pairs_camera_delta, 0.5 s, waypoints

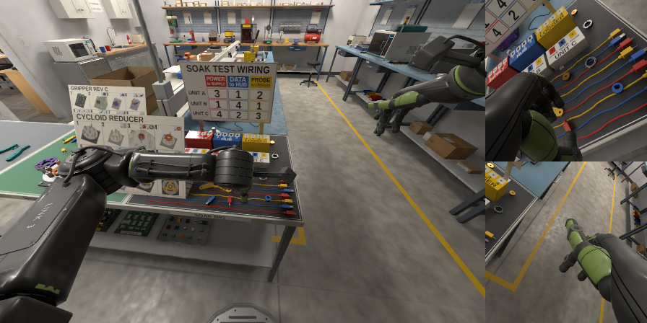R 342 -63 375, 1 75 66, 13 -65 75, 0, tips 55 104 74, 21 71 125, 4 133 118, -13 73 121, -40 122 86. L 10 92 497, 1 75 67, -7 67 -74, 21, tips 16 -22 107, 17 -72 108, 6 -44 74, -10 -40 66, -21 -39 59. Base. Head 0 41. Camera 1396, 0 -75 -66

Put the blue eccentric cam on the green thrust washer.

R: position x=-1 y=+0 z=+0 rotation rx=+0.0 ry=+0.1 rz=-0.1 thumb thumb_x=+0 thumb_y=+0 thumb_z=+1 index index_x=+0 index_y=+0 index_z=+0 little little_x=+0 little_y=+1 little_z=-2 | L: position x=-1 y=+0 z=+0 rotation rx=+0.0 ry=+0.0 rz=-0.1 thumb thumb_x=+0 thumb_y=+0 thumb_z=+0 index index_x=+0 index_y=+0 index_z=+0 middle middle_x=+0 middle_y=+0 middle_z=-1 ring ring_x=-1 ring_y=+0 ring_z=+0 little little_x=+1 little_y=+0 little_z=-1 | base forward=-5 left=-25 turn_left=-0.5 | head pan=+0.1 tilt=-0.1
